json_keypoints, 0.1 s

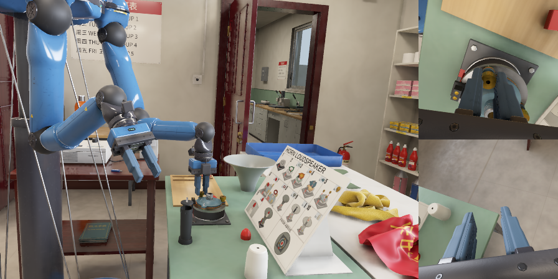R 431 -421 276, 57 -45 -69, -69 -71 -11, 35. L 505 25 84, 0 0 -100, 90 44 0, 19. Base. Camera 641 -1115 493, -10 98 -18, 99 11 5
{"right": {"points": [362.7, -367.2, 358.8, 449.9, -400.9, 278.7, 411.6, -440.4, 272.7]}, "left": {"points": [505.4, 25.1, 203.7, 522.8, 33.4, 83.6, 487.4, 16.0, 83.7]}, "base": [0.0, 0.0, 0.000]}

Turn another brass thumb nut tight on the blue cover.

{"right": {"points": [363.2, -367.3, 358.8, 450.4, -401.0, 278.7, 412.0, -440.4, 272.6]}, "left": {"points": [505.6, 24.8, 203.4, 519.9, 24.2, 83.4, 490.5, 24.9, 83.5]}}
